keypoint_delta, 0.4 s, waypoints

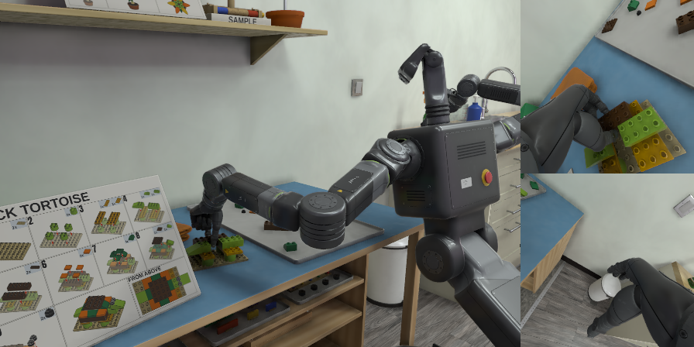R 678 251 1691, 0 100 0, -58 0 81, 96, tips 15 -12 123, 21 106 124, 4 106 125, -13 107 122, -28 104 102. L -140 467 1166, -4 100 -3, 44 -1 -90, 16, tips 14 -24 124, 15 -64 125, 7 -45 62, -10 -43 56, -22 -42 51. Base. Camera 1254, 0 23 97, 100 0 0

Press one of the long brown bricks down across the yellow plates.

R499499499 L500489498502500496498501504t500503500i500497500m500501501r500500500l501501501
